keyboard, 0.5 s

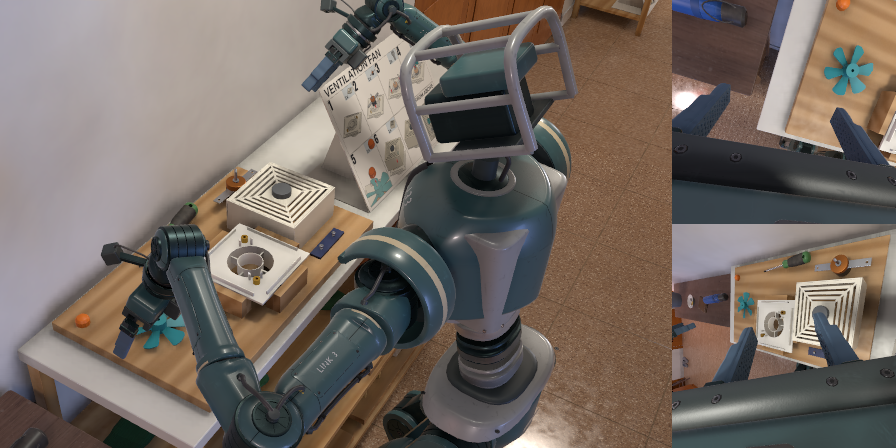R 5 878 1500, -63 72 -30, 17 50 85, 63. L -241 1002 953, -33 93 17, 41 -1 91, 110. Base. Camera 1220, 4 63 77, 100 -6 0

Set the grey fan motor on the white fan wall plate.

R> a66 f98 w17 k2 e26 l25
